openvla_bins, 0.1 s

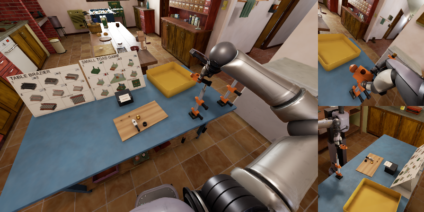R 205 -137 519, -25 44 86, 70 -53 47, 11, tips 13 23 105, 13 55 105, 5 38 52, -8 36 47. Base. Head -15 49. Camera 658, 0 -66 -75

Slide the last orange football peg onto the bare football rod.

138 127 130 128 137 137 0 128 128 128 128 128 128 128 128 128 128 128 128 128 128 128 128 128
